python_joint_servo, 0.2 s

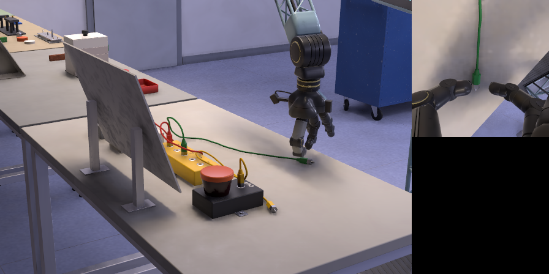R joints -2 75 44 108 95 -45 47, 517 345 35, -2 -5 -100, -60 -80 5, 28, tips 0 -27 158, 30 125 156, 0 25 160, -30 125 157. Torso joints 713. Camera 1031 1958 647, -14 -94 -33, -99 15 0
arm.servo_j([-0.031, 1.308, 0.768, 1.890, 1.659, -0.779, 0.827])
arm.gripper.move(0.028)
arm.move_thumb(0.000, -0.027, 0.158)
arm.move_index(0.030, 0.125, 0.156)
arm.move_middle(0.000, 0.025, 0.160)
arm.move_ring(-0.030, 0.125, 0.157)
torso.move(0.713)

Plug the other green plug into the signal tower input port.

arm.servo_j([-0.043, 1.324, 0.761, 1.873, 1.655, -0.776, 0.851])
